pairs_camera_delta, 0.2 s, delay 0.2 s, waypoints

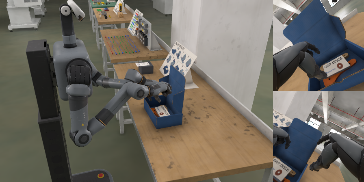R 161 20 1403, 47 50 72, 73 -68 0, 52, tips 17 -1 124, 28 93 125, 6 44 75, -13 40 67. L 129 31 1591, 29 82 50, -91 40 -12, 50, tips 17 -1 124, 28 -91 125, 6 -44 75, -13 -40 66. Base. Camera 907, -1 -89 -46

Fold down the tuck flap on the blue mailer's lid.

R: position x=-2 y=-33 z=+4 rotation rx=-1.3 ry=+6.3 rz=-2.4 grip=+1 thumb thumb_x=+0 thumb_y=+0 thumb_z=-1 index index_x=+0 index_y=+0 index_z=+0 middle middle_x=+0 middle_y=+0 middle_z=-1 ring ring_x=+0 ring_y=+0 ring_z=+0 | L: position x=-22 y=-24 z=+0 rotation rx=+2.3 ry=+6.1 rz=-4.1 grip=+1 thumb thumb_x=+0 thumb_y=+0 thumb_z=+0 index index_x=+0 index_y=+1 index_z=+0 middle middle_x=+0 middle_y=+0 middle_z=-1 ring ring_x=+0 ring_y=-1 ring_z=-1 | base forward=+0 left=+0 turn_left=+0.1
